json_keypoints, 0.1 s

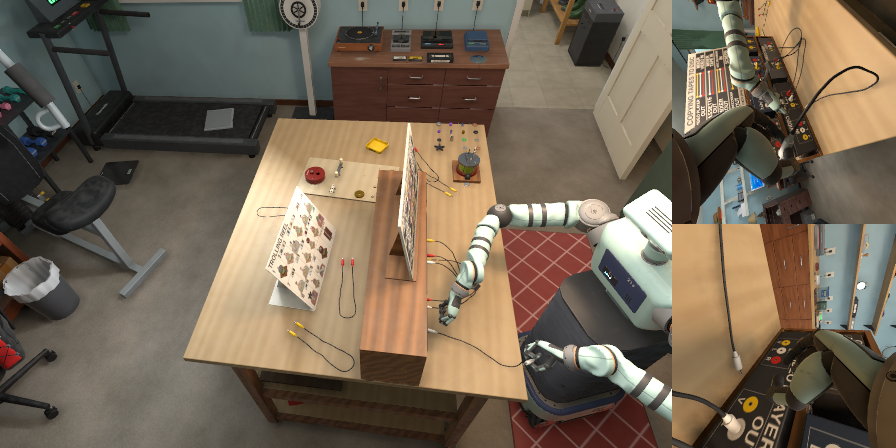R 699 -87 99, 54 -21 -82, 35 94 0, 9, tips 15 24 90, 14 55 92, 6 36 62. L 542 172 216, 69 11 -72, -15 99 0, 2, tips 15 -28 91, 15 -48 92, 5 -38 53. Base. Camera 1121 519 1413, -9 -65 -76, -98 21 -6
{"right": {"points": [634.2, -62.1, 196.5, 694.0, -100.5, 98.7, 704.3, -73.0, 98.6], "thumb": [15.0, 23.8, 90.0], "index": [14.4, 55.3, 91.5], "middle": [5.5, 36.3, 62.0]}, "left": {"points": [459.8, 159.5, 301.7, 540.7, 183.4, 215.7, 544.1, 161.3, 215.6], "thumb": [15.1, -28.0, 90.5], "index": [15.3, -48.2, 91.6], "middle": [5.2, -37.8, 52.7]}, "base": [0.0, 0.0, 0.000]}

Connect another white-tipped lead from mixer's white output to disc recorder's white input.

{"right": {"points": [655.6, -51.2, 170.0, 713.6, -91.5, 71.9, 725.0, -64.2, 71.9], "thumb": [15.7, 23.8, 90.1], "index": [14.5, 55.6, 91.0], "middle": [5.5, 36.4, 62.1]}, "left": {"points": [459.7, 159.7, 301.8, 540.7, 182.8, 215.7, 543.9, 162.4, 215.6], "thumb": [15.0, -33.0, 88.5], "index": [16.5, -42.4, 88.4], "middle": [5.2, -37.8, 52.6]}, "base": [0.1, 0.0, 0.000]}
